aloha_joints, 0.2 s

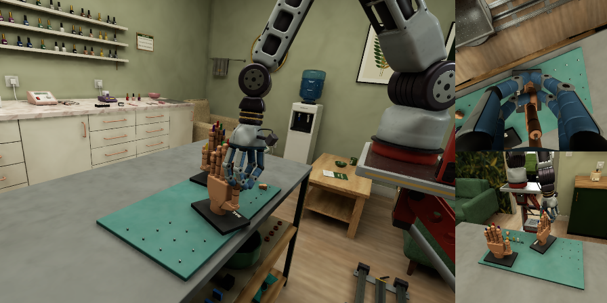R joints -41 39 120 25 20 -52, 524 344 157, -6 14 -99, 35 93 11, 0, tips 18 -8 146, 18 6 146, -18 16 148, -18 -9 140. Torso joints 557. Camera 269 860 412, 49 -82 -30, -84 -54 9
[-0.721, 0.682, 2.096, 0.430, 0.344, -0.903, 0.00, 0.018, -0.008, 0.146, 0.018, 0.006, 0.146, -0.018, 0.016, 0.148, -0.018, -0.009, 0.140, 0.557]

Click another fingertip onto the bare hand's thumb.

[-0.716, 0.699, 2.082, 0.471, 0.358, -0.951, 0.00, 0.018, -0.006, 0.145, 0.018, 0.002, 0.144, -0.018, 0.007, 0.145, -0.018, -0.009, 0.145, 0.557]
